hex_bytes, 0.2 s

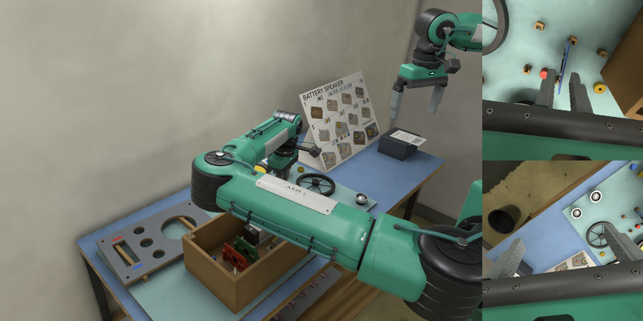R 445 364 857, 0 100 0, -95 0 -30, 110. L 124 630 901, 0 100 0, -56 0 -83, 20. Base. Camera 716, 0 51 86, 100 0 0

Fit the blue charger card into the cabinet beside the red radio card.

8008008008008008000008028078B8800800800D28800800800
